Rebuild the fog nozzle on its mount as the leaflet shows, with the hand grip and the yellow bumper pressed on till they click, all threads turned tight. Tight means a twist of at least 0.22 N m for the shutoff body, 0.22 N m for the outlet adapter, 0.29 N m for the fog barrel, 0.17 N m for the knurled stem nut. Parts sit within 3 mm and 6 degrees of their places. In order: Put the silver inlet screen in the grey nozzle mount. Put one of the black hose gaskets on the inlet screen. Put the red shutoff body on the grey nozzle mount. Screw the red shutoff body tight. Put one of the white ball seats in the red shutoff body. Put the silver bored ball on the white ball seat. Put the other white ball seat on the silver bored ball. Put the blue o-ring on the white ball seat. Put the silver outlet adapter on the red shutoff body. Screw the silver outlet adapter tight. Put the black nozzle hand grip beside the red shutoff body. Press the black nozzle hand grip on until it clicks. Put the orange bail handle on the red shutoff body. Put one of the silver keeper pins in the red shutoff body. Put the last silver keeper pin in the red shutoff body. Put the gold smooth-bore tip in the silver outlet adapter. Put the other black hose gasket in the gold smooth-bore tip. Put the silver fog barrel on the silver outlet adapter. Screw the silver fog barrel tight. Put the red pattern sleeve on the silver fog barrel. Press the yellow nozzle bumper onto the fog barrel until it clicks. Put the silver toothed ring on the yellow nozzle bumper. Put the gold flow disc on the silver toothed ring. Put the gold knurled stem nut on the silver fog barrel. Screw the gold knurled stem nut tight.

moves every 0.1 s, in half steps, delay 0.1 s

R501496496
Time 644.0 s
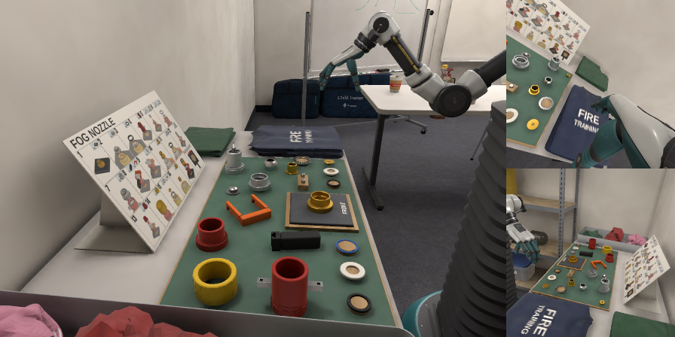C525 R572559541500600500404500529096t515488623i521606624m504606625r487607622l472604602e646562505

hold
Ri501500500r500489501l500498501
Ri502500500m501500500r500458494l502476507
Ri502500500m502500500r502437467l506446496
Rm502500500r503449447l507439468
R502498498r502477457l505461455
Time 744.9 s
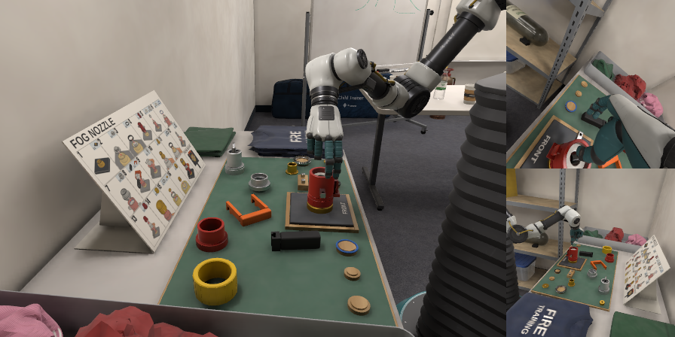C525 R543582424502600498488498401061t515509624i524585626m507585625r490540566l479539560e610558483

R521558402502500502500
R519572420502500502500
R515580438502500502500
R510576461
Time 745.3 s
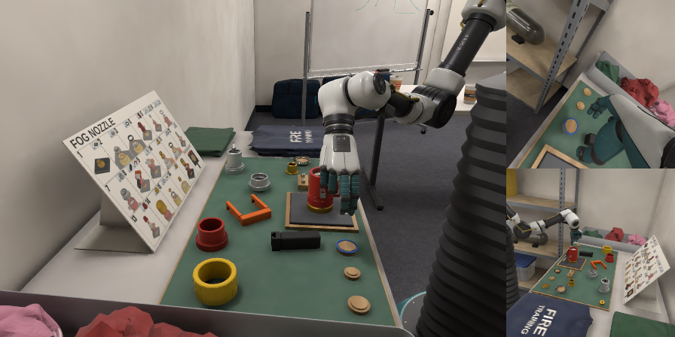C525 R547596406501600499488500401061t515509624i524585626m507585625r490540566l479539560e616558466

R507564479502502502500
R504542493
R503520497
R502502500
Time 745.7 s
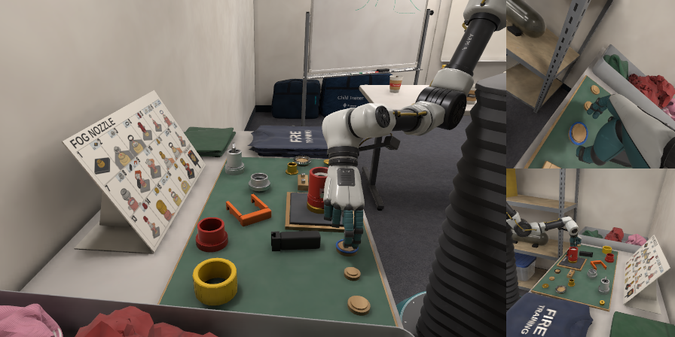C525 R548608402501600500487501401061t515509624i524585626m507585625r490540566l479539560e617557464

hold
hold
hold
R504512501
R504528501500498502500
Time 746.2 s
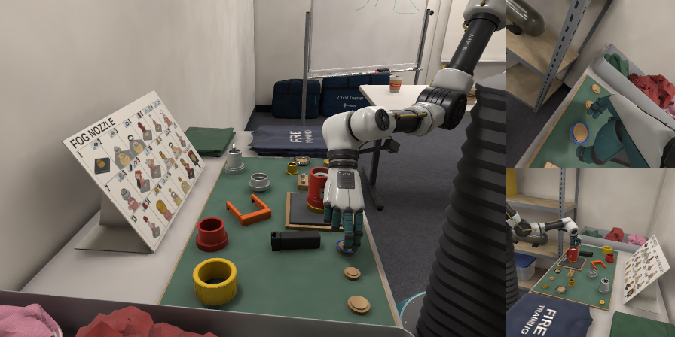C525 R548609402500600500487500401061t515509624i524585626m507585625r490540566l479539560e618557464

R506534501
R504526501
hold
R502502498
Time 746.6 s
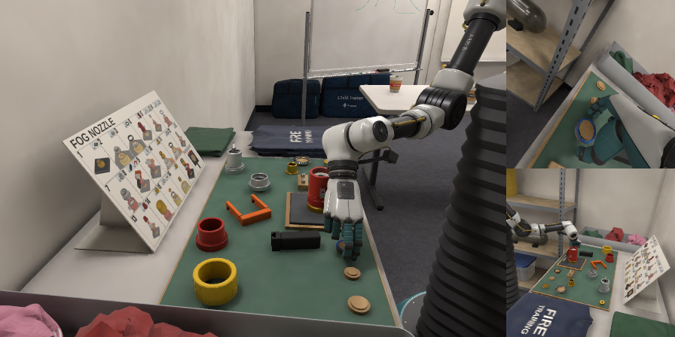C525 R548615402500600500488500401061t515509624i524585626m507585625r490540566l479539560e618557464

hold
Rt500506500i500490500m500495500
R502496500
Ri500495500m500495500
Rt500504500i500497500m500495500
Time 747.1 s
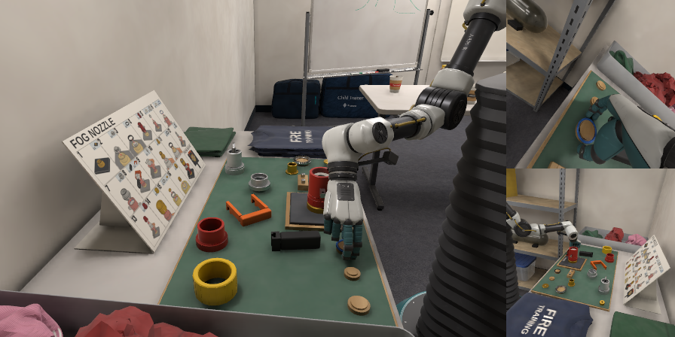C525 R548615402500600500488500401049t515514624i524576626m507580625r490540566l479539560e618557464

Rt500504500m500495500
Rt500499500i500499500m500499500
Rt500504500i500496500m500499500r500500499l500500499
Rt500505499i499496499m500499499r500500497l501500497
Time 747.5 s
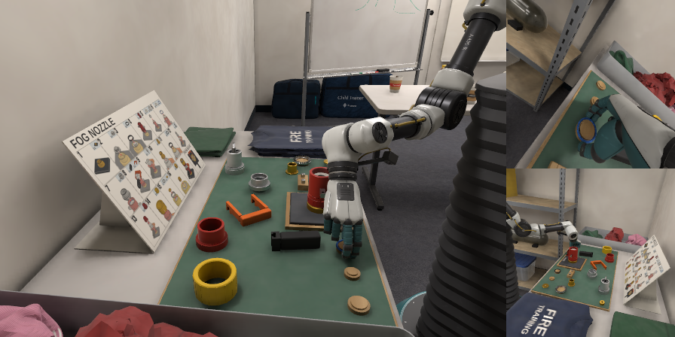C525 R548615402500600500488500401045t515515624i524575626m507577625r490540566l479539559e618557464

Rt501506499i499495499m500497499
Rt501506499r500500497l501500497
Rr500500497
Rl500501498
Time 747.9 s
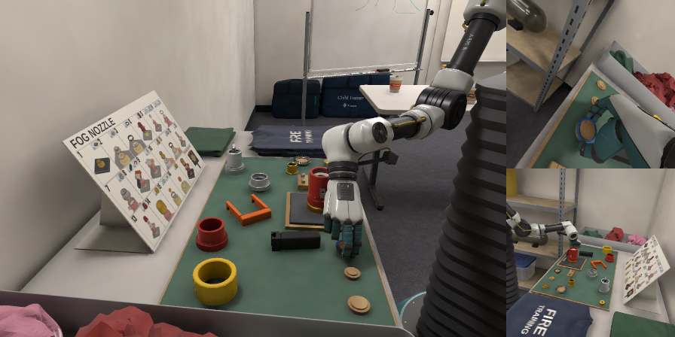C525 R548615402500600500488500401043t515517624i524574625m507575624r490540561l479539556e618557464

Rr500501498
R502486498
R502470500l500501499
R503448507500506500500r499501499
R501430516500514500500t500503500i500496500m500498500
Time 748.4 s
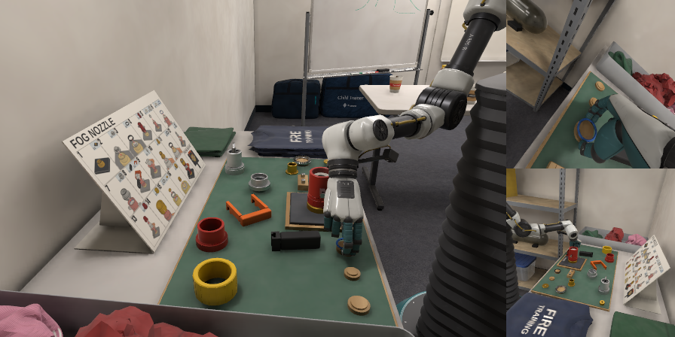C525 R548611402500600500488500401038t515520624i523572625m507574624r490541560l479540554e618558465

R495416532500520500500t499501500i500498500
R492412549500522500500r500500501l500499501
R488416565500522500500i500499500m500500501
R486424575500522500500r500500502l501499502
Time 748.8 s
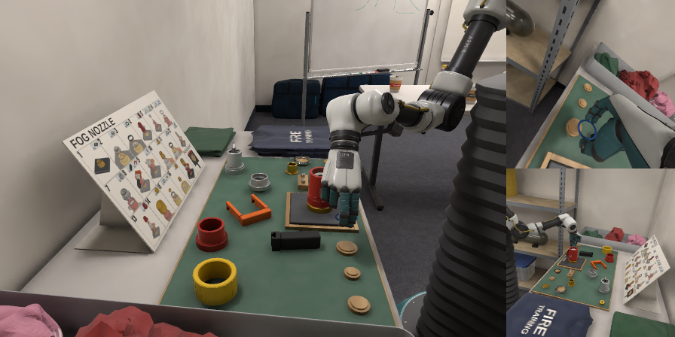C525 R547595410499600500474500403035t515521624i523570625m507572624r490541560l478540554e619561472

R484434583500522500500t501500500r500500502
R485442591500524498500r500500502l501500502
R485456589500524498500t500499500i500502500m500502500r500500502
R483470588500528500500t500500501i500499500m500499500
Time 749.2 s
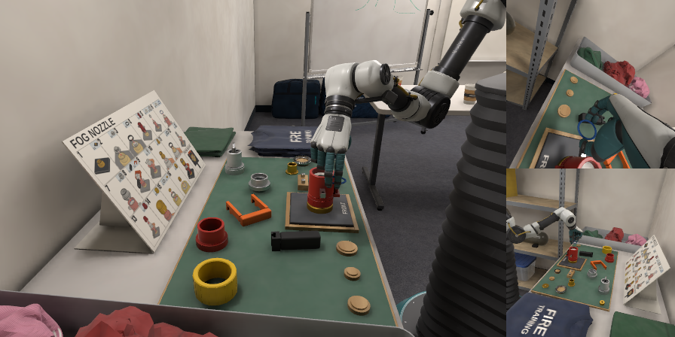C525 R543582427500600500458499409036t515521624i523570625m507573625r490541562l479540557e616561489

R487492571500526500500t500499500i500504500m500501500l500500501
R494514548502524500500r500500501
R499520522502518500500t500501500i500498500m500499500
R501512506500510500500t500500501i500501500m500501500
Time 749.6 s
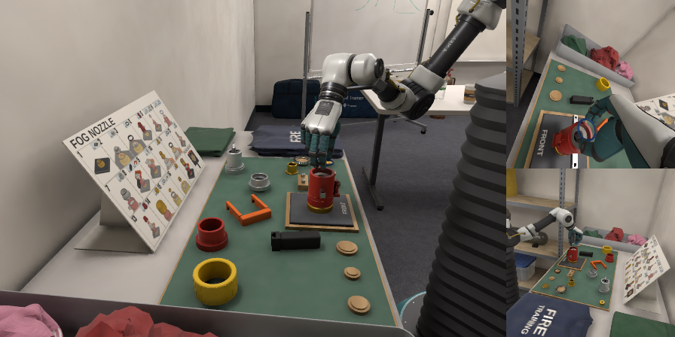C525 R540583441500600500443500418039t515520624i523574625m507574625r490541564l479540558e617561501

Rt500502500i500496500m500498500
hold
hold
R502506502t500501500
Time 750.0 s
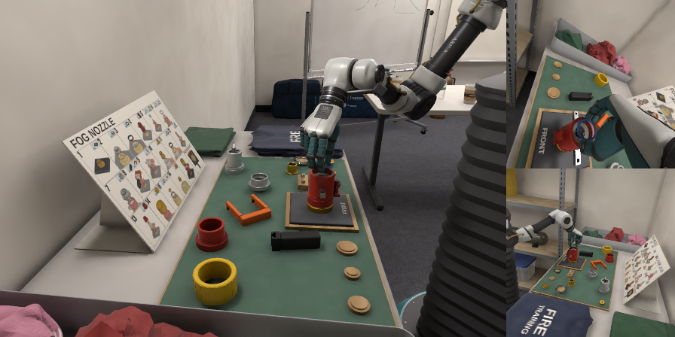C525 R540584441500600500441500420036t515520624i524571626m507572625r490541564l479540558e617561501

R502514502502500502500t500501500
R504512501
R502502498i500498500
hold
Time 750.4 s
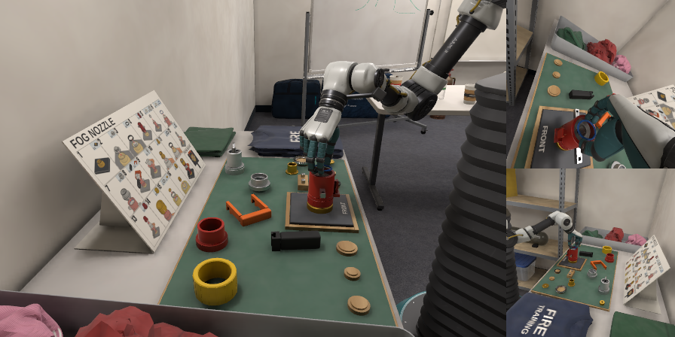C525 R540586441499600500440500420035t515521624i524570625m507572625r490541564l479540558e618561501

hold
R502494498t500502500m500499500
hold
R502494498
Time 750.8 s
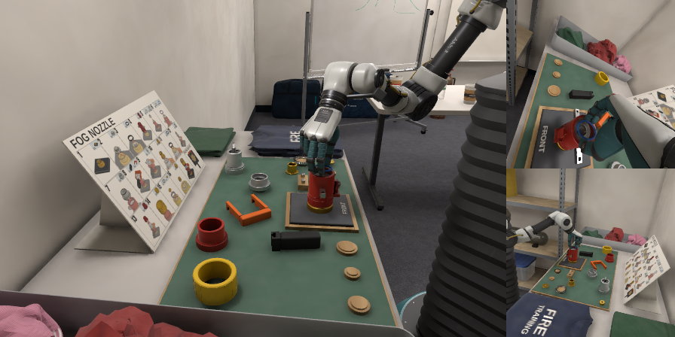C525 R540586441499600500441500420034t515521624i524569626m507571625r490541564l479540558e618561501

Ri500498500
Rm500499500
hold
Rt500502500
R500498498
R500500498m500499500
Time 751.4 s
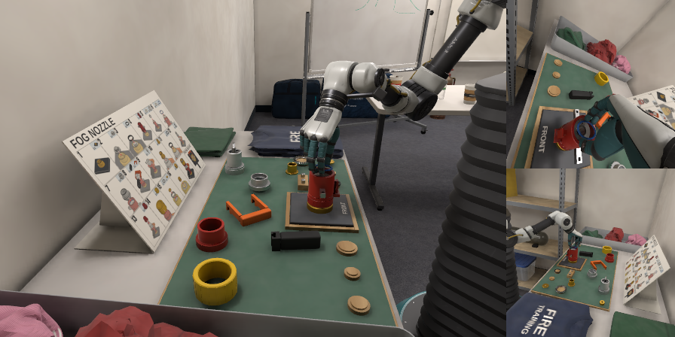C525 R540586441499600500441500420032t515522624i524568626m507570625r490541564l479540558e618561501

Ri500498500
hold
Rt500502500m500499500
hold
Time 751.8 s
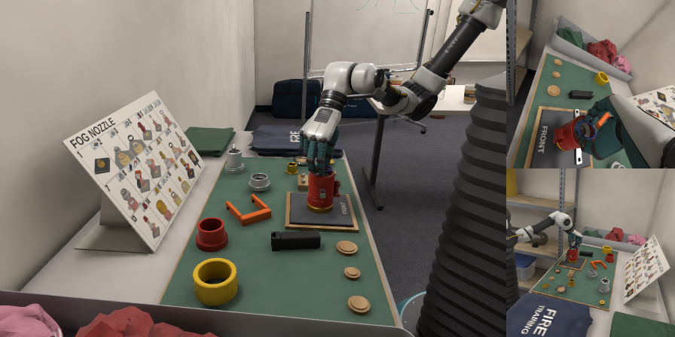C525 R540586441499600500441500420030t515523625i524567626m507569625r490541564l479540558e618561501

hold
R502496498
R502494498
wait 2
R502496498
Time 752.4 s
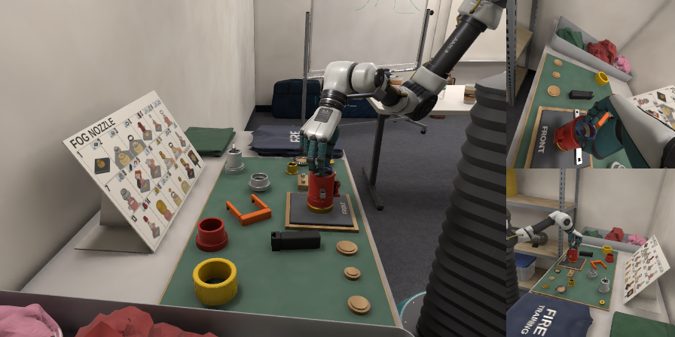C525 R540586441499600500441500420029t515523625i524567626m507569625r490541564l479540558e618561501

hold
hold
R502498498
R502500498
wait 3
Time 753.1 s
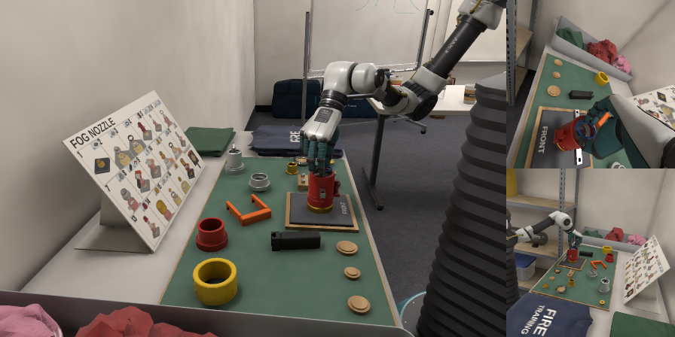C525 R540586441499600500441500420029t515523625i524567626m507569625r490541564l479540558e618561501

R504496501
R504494501
Rt501501500
hold
R500496498
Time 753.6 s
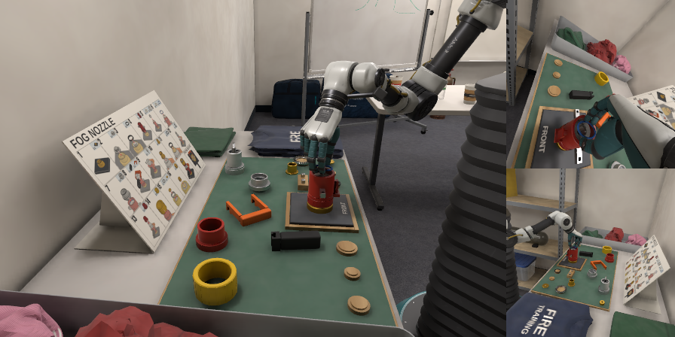C525 R540586441499600500441500420029t515523625i524567626m507569625r490541564l479540558e618561501

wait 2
Rt500501500
Rt500499500i500501500m500501500
Rt500496500i500504500m500504500
Rt500494500i500506500m500506500
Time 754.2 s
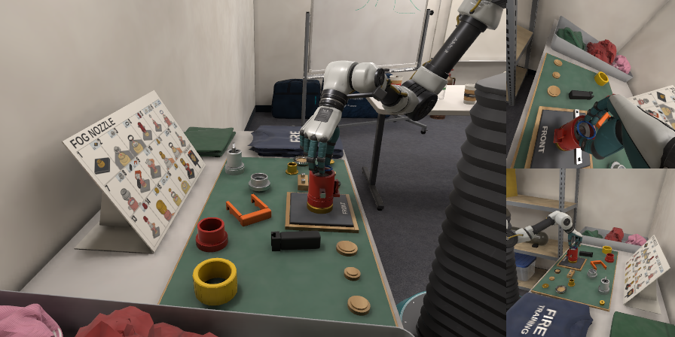C525 R540586441499600500441500420030t515523625i524567626m507569625r490541564l479540558e618561501

Rt500488500i500515500m500512500r500500501l500500501
Rt500491500
Ri500508499r500500502
Rl500499501
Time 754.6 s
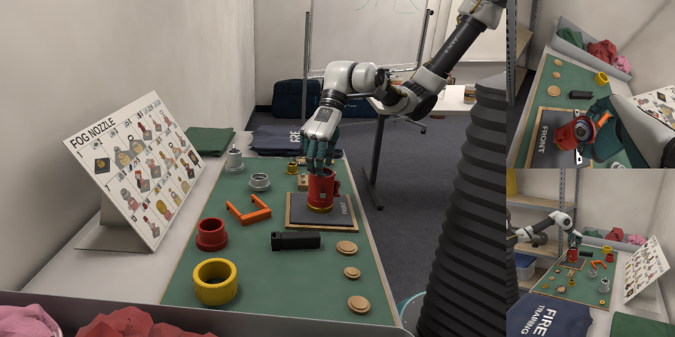C525 R540586441499600500441500420054t515512625i524581626m507581625r490541565l478540559e618561501

hold
hold
Rt500501500
Rl501500500
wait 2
R495482505500504500500
R485470513500508500500t500494500i500506500m500506500r500499500
R465476531500512500500t500488500i500512500m500512500
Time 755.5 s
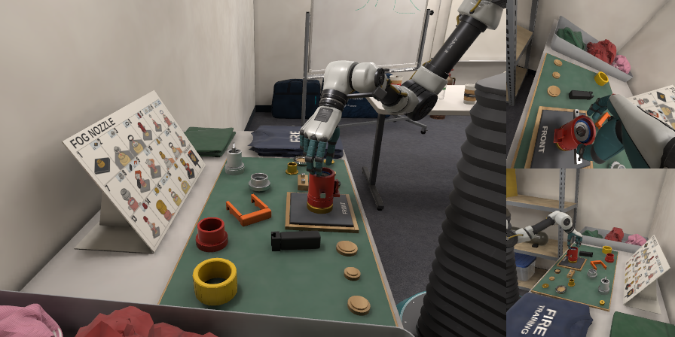C525 R539584442499600500439499421055t515512625i524582625m507582625r490541566l479539560e616560502

R447498548500512500500
R434516560500512500500
R429524563500512500500
R429532563500512500500
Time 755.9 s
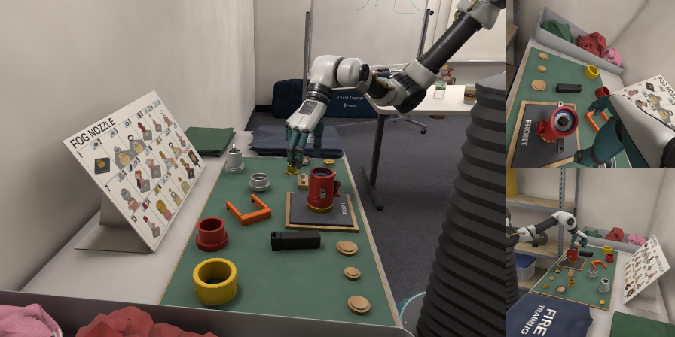C525 R528585452500600500433500426078t515500625i524594625m507593625r490540566l479539559e609554510

R430534561502510500500
R434538560502510500500
R435538558500510502500
R442540553500510502500
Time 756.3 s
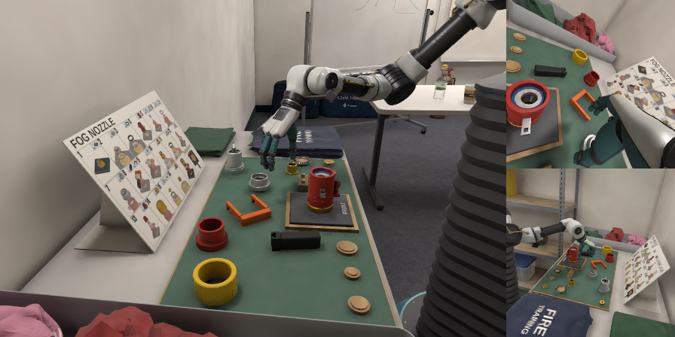C525 R513593465500600501428501431079t515500625i524594625m507594625r490540566l479539559e603550511

R449540548500510500500
R462534533500512500500
R477528522502512502500
R492514510
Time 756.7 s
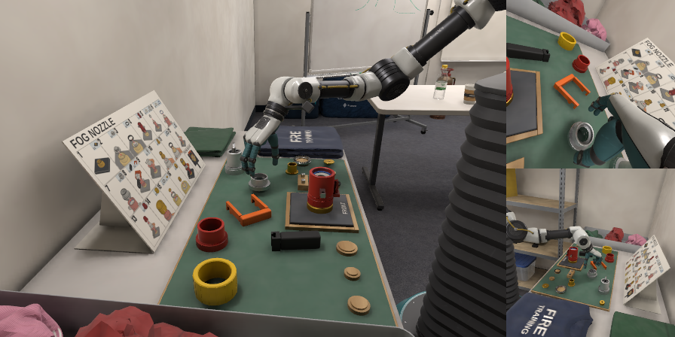C525 R503601473501600500422500437079t515500625i524594625m507594625r490540566l479539559e599547507

R499502504
R502496500500500500500
R502496498
hold
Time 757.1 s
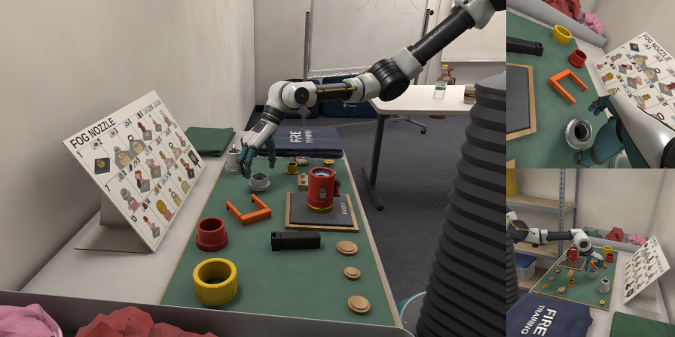C525 R502603474500600501421500438079t515500625i524594625m507594625r490540566l479539559e598547506

R502500498
R502520498
R503542497
R505550497
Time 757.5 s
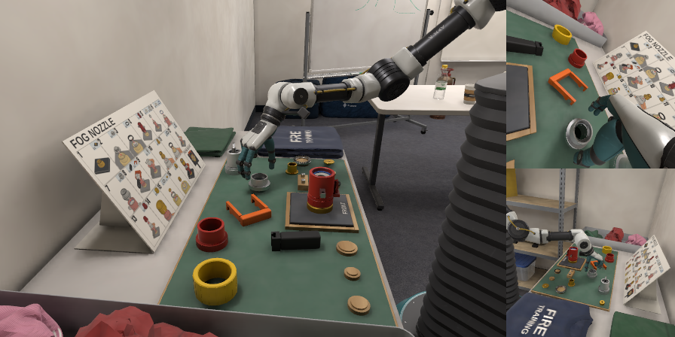C525 R502606474500600501421501438079t515500625i524594625m507594625r490540566l479539559e598547504

R502540498500500502500
R502520498
hold
hold
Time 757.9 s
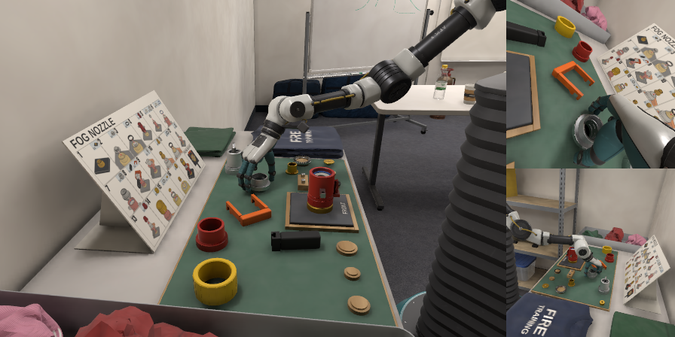C525 R502613474500600500421500438079t515500625i524594625m507594625r490540566l479539559e597547501

R504496501t500504500i500493500m500494500
Rt500511500i500487500m500488500
Ri500487500m500488500
Rt500510500i500494500m500495500
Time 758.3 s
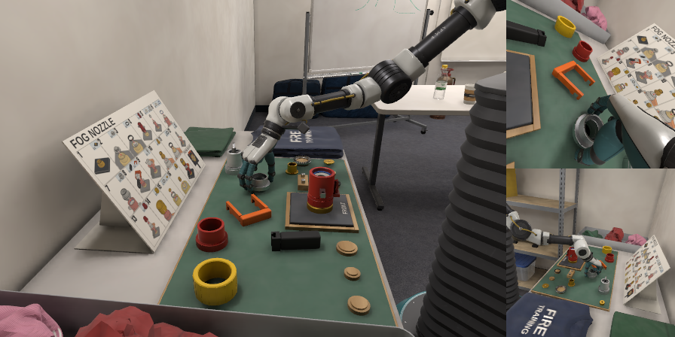C525 R502613474500600500421500438060t515508625i524583625m507583625r490540566l479539559e598547501

Rt500498500i500499500m500499500
Rt500511499i499494500m500494499r500501499l500500499
Rt501525497i499487499m499487498r500500497l500500498
Rt502536493i498482498m499483496l501500497
Rr500500497
Rt503537491i498480496m500481495r500500497l501501497
Rr500500497
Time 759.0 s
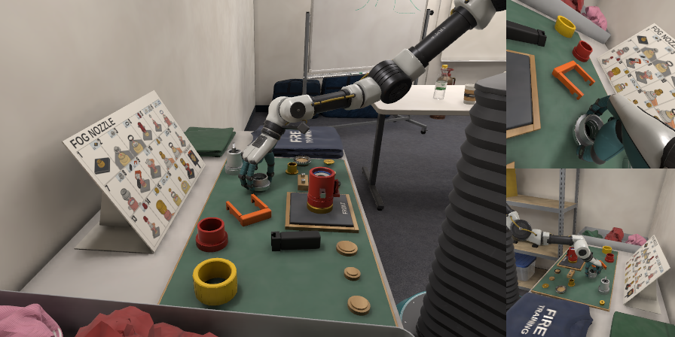C525 R502613474500600500421500438055t515511625i523580625m506581625r490540563l479539556e598547501

Rt503536492r500500497l500500498
Rt502533493i499482497m500483496r500500497l500500498
Rt501529495i499485498m500486497l500500498
Rt501524496i499488498m500488497r500501498l500501498
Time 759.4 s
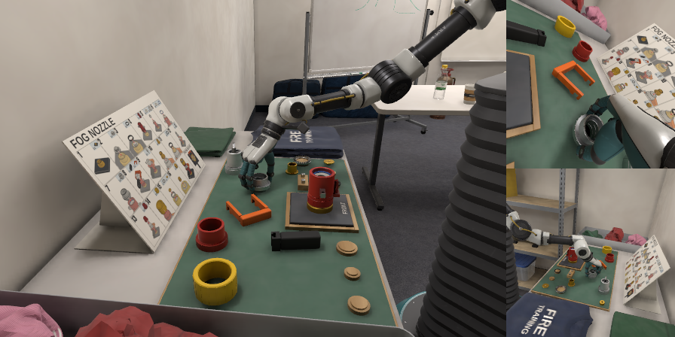C525 R502613474500600500421500438055t515510625i524579625m506581625r490540559l479539553e598547501

Rt501520498i499490499m500490498r500501498
R504494499t501517498i499491499m500491498l500501499
Rt501516498r499501499l500501499
Rt501521497i499490499m500490498
Rt502528495i498487498m499487497r500502499l500501499
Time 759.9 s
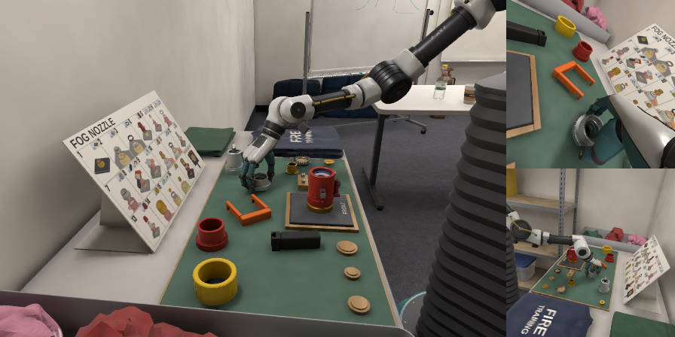C525 R502613474500600500421500438056t515509624i524579625m507581625r490541557l478541551e598547501

Rt502532494i498484497m499485496
R504484499t502533494m499484496
R504468499500496500500t502532494
R509448494500488500500t502530495i499485498m500485497
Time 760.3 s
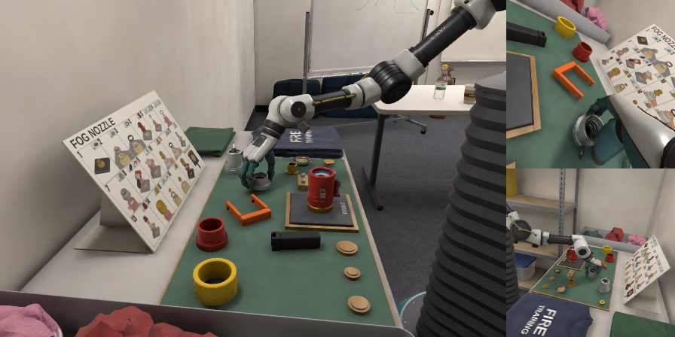C525 R502611474500600500422500438055t515510624i524579625m506580625r490543556l478542551e598547502

R520432484500478500500t502529495i499486498m500487497
R533422472500472500500t502527496i499487498m500488497
R547416461500470500500t502525496i499488498
R558420451500470500500t502524497m500489498
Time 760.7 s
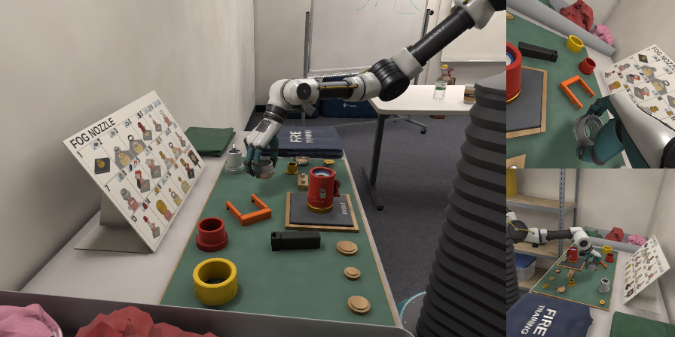C525 R508597469499600501434500425055t515510624i524579625m506580625r490543556l478542551e600547509

R565428446498470500500i499489499
R567436443498472498500t501523497
R570442439498472498500
R573448434500470498500
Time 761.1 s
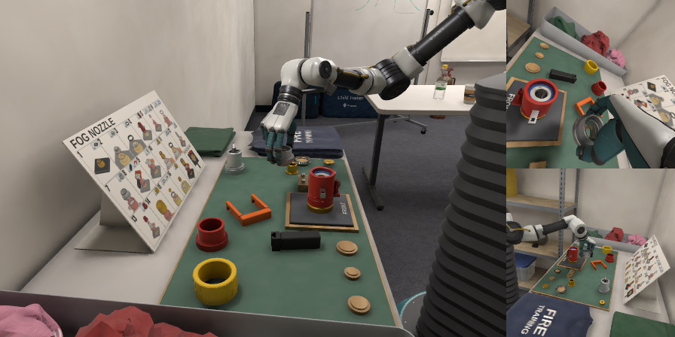C525 R521584458499600500450500413055t515510624i524580625m506581626r490543556l478542551e603548513

R575454434500468500500t501524497i498488498
R573464434500466500500
R568480441498466498500
R556496450498466498500t501526496i499487498m500488497
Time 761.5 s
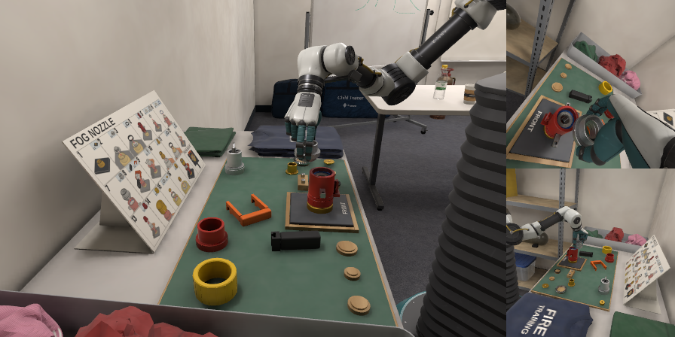C525 R535578445499600500472500404055t515510624i523579625m506580626r490543556l478542551e605552508

R540514468500468500500
R522518482500474500500t501527496m500487497
hold
R502498498
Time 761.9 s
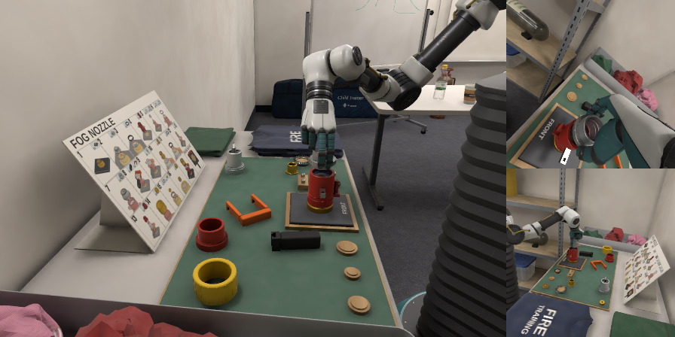C525 R540581440500600500489500401055t515510624i524579625m506580625r490543556l478542551e606554504

Rt501526496m500488497
hold
R502504498
R503518497
R504522499
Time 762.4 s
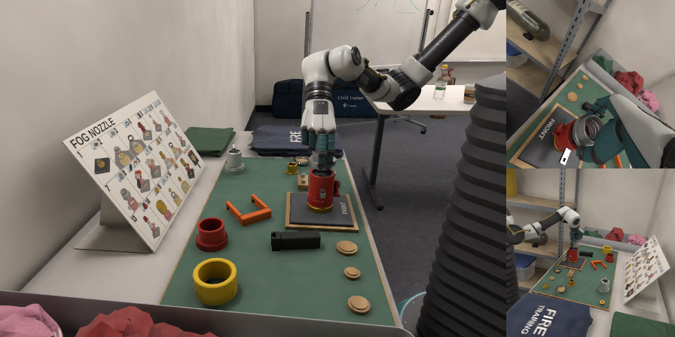C525 R540582440500600500489500401055t515510624i524579625m506580625r490543556l478542551e607554503

R504512499
hold
hold
R500496498500544500500
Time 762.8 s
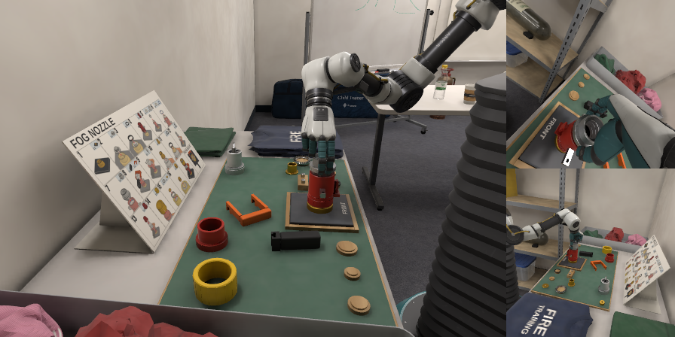C525 R540585440500600500489500401055t515509624i524579625m506580625r490543556l478542551e608555503

R498496498500588498500
R500496500500612500500
R500496500502610500500
R498496500502608500500t502525496
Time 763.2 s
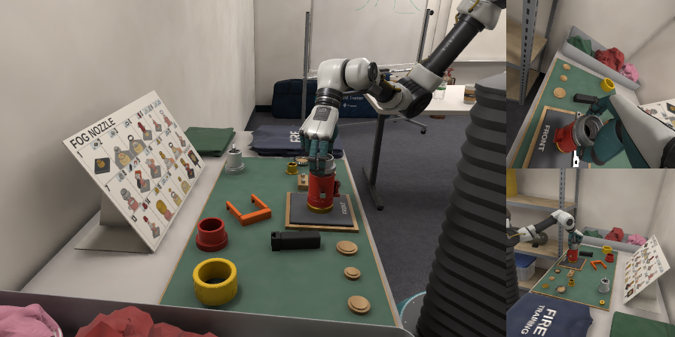C525 R540585440501600499436500423055t515510624i524579625m507580625r490543556l478542551e620563497

R498496502502610500500
R500496502502612500500
R500496502502614500500t502527496
R502496502502616500500
